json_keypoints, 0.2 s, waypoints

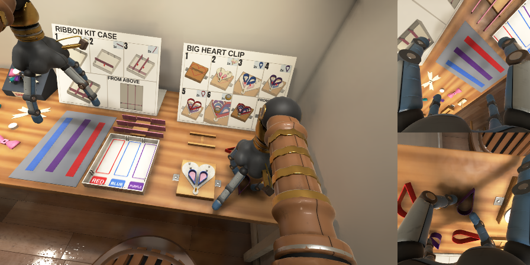R 402 -289 20, 0 0 -100, 59 81 0, 50, tips 0 -35 179, 144 0 159, 0 34 179, -145 0 158. L 479 341 159, 0 0 -100, 0 -100 0, 195, tips 0 110 179, 110 0 179, 0 -110 179, -110 0 179. Camera 67 -150 569, 67 7 -74, 19 -98 8
{"right": {"points": [402.0, -288.9, 140.2, 381.1, -316.8, 20.3, 422.1, -260.7, 20.2], "thumb": [0.0, -34.7, 178.7], "index": [144.2, 0.3, 159.2], "middle": [-0.1, 34.4, 178.8], "ring": [-145.4, 0.0, 157.9]}, "left": {"points": [479.4, 340.5, 279.1, 479.2, 232.9, 159.0, 479.2, 448.3, 159.2], "thumb": [0.0, 109.8, 178.8], "index": [109.8, 0.0, 178.8], "middle": [0.0, -109.8, 178.8], "ring": [-109.8, 0.0, 178.8]}}

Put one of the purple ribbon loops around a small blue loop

{"right": {"points": [402.6, -289.1, 140.6, 389.4, -305.7, 20.7, 414.1, -272.0, 20.6], "thumb": [0.0, -25.9, 178.7], "index": [146.7, 0.3, 156.8], "middle": [-0.1, 25.5, 178.9]}, "left": {"points": [478.7, 340.7, 279.4, 478.7, 233.1, 159.2, 478.6, 448.5, 159.5]}}
